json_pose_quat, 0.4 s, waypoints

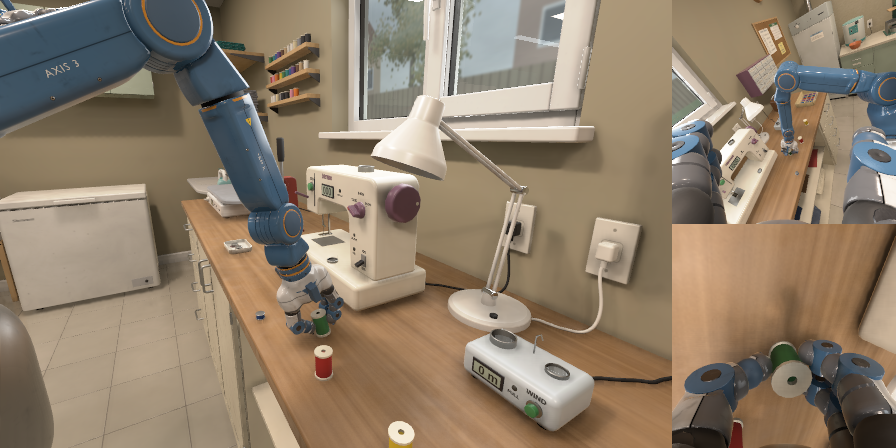R 444 -459 38, 27 -22 -94, 73 -58 35, 20, tips 0 -21 115, 16 21 117, -16 21 117. L 410 60 583, -27 -95 -16, -87 31 -38, 115, tips 0 72 116, 15 -71 117, -15 -71 117. Camera -104 -659 388, 93 27 -26, 28 -96 -1
{"right": {"position": [0.444, -0.459, 0.038], "rotation": [0.161, 0.887, 0.427, 0.072], "gripper": 0.020, "thumb": [0.000, -0.021, 0.115], "index": [0.016, 0.021, 0.117], "middle": [-0.016, 0.021, 0.117]}, "left": {"position": [0.410, 0.060, 0.583], "rotation": [0.432, 0.332, -0.685, 0.484], "gripper": 0.115, "thumb": [0.000, 0.072, 0.116], "index": [0.015, -0.071, 0.117], "middle": [-0.015, -0.071, 0.117]}}

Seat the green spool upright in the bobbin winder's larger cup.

{"right": {"position": [0.446, -0.467, 0.037], "rotation": [0.067, 0.900, 0.423, 0.079], "gripper": 0.005, "thumb": [0.000, -0.016, 0.112], "index": [0.013, 0.016, 0.115], "middle": [-0.014, 0.016, 0.115]}, "left": {"position": [0.410, 0.059, 0.584]}}
